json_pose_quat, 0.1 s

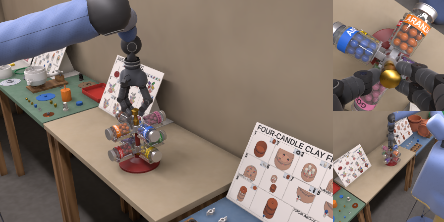R 716 -272 236, -1 0 -100, -51 86 1, 20, tips 0 -22 176, 15 20 177, -15 20 177. Base. Camera -6 -1582 899, 50 76 -41, 82 -57 -5
{"arm": {"position": [0.716, -0.272, 0.236], "rotation": [0.006, 0.263, -0.965, -0.003], "gripper": 0.020, "thumb": [0.000, -0.022, 0.176], "index": [0.015, 0.020, 0.177], "middle": [-0.015, 0.020, 0.177]}, "base": [0.000, 0.000, 0.000]}

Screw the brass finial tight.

{"arm": {"rotation": [0.004, 0.047, -0.999, -0.001], "gripper": 0.005, "thumb": [0.000, -0.001, 0.166], "index": [0.015, 0.003, 0.171], "middle": [-0.015, 0.003, 0.171]}}
